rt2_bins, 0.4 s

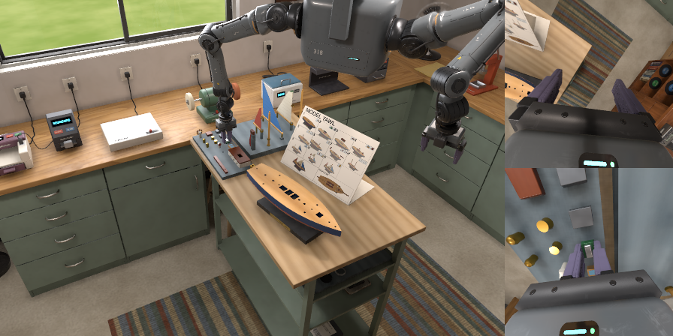R -26 -555 32, 0 0 -100, -82 58 0, 21. L 266 428 459, -34 5 -94, 21 98 -3, 94. Base. Camera 1525 402 1237, -71 -37 -61, -46 89 0

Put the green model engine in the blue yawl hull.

0 129 129 156 128 128 128 254 128 128 128 128 128 128 0 128 128 128
